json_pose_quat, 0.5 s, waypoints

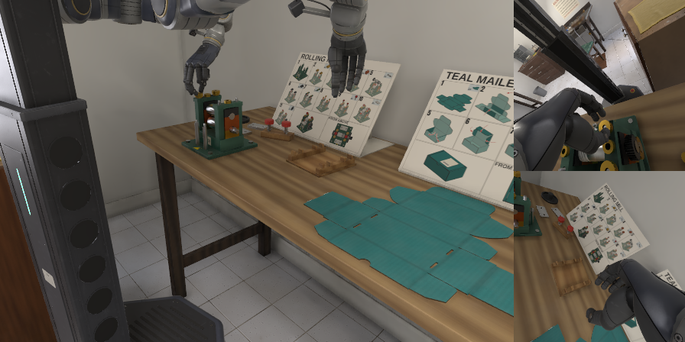R 374 -374 247, 0 0 -100, 94 35 0, 44, tips 15 17 124, 22 76 126, 4 76 126, -13 76 121, -27 78 109. L 406 105 180, -1 0 -100, 100 5 -1, 21, tips 18 -32 122, 24 -68 125, 6 -68 125, -10 -41 62, -21 -39 57. Base. Camera -405 -717 411, 74 54 -41, 59 -81 0
{"right": {"position": [0.374, -0.374, 0.247], "rotation": [0.001, 0.570, 0.821, 0.000], "gripper": 0.044, "thumb": [0.015, 0.017, 0.124], "index": [0.022, 0.076, 0.126], "middle": [0.004, 0.076, 0.126], "ring": [-0.013, 0.076, 0.121], "little": [-0.027, 0.078, 0.109]}, "left": {"position": [0.406, 0.105, 0.180], "rotation": [0.003, -0.689, -0.725, 0.002], "gripper": 0.021, "thumb": [0.018, -0.032, 0.122], "index": [0.024, -0.068, 0.125], "middle": [0.006, -0.068, 0.125], "ring": [-0.010, -0.041, 0.062], "little": [-0.021, -0.039, 0.057]}, "base": [0.000, 0.000, 0.000]}

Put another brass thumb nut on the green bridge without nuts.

{"right": {"position": [0.375, -0.374, 0.247], "index": [0.021, 0.077, 0.126]}, "left": {"position": [0.408, 0.105, 0.181], "rotation": [0.003, -0.669, -0.743, 0.001], "gripper": 0.033, "thumb": [0.014, -0.023, 0.124], "index": [0.024, -0.071, 0.125], "middle": [0.006, -0.069, 0.125], "ring": [-0.010, -0.040, 0.065], "little": [-0.021, -0.039, 0.059]}}
